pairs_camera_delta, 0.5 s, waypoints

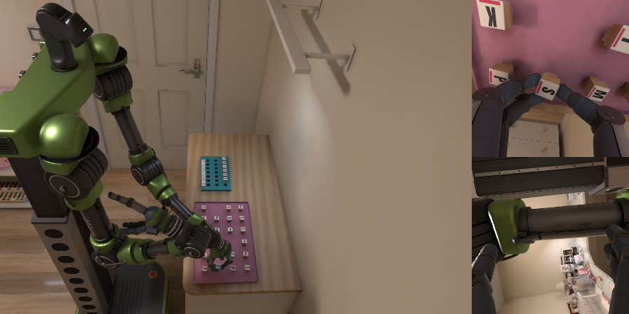R -335 162 988, -97 -14 17, 1 74 67, 126, tips 0 -75 146, 12 74 147, -12 74 147. L -72 474 1471, -9 80 59, 98 -3 18, 12, tips 0 14 144, 12 -19 146, -12 -12 145. Base. Camera 1410, 10 -72 -69

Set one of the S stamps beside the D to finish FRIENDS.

R: position x=+0 y=+0 z=+0 | L: position x=+33 y=-67 z=+11 rotation rx=-3.7 ry=+9.5 rz=-14.8 grip=-12 thumb thumb_x=+0 thumb_y=-8 thumb_z=-3 index index_x=+0 index_y=+14 index_z=-5 middle middle_x=+0 middle_y=+4 middle_z=-1 | base forward=+0 left=+0 turn_left=+0.0
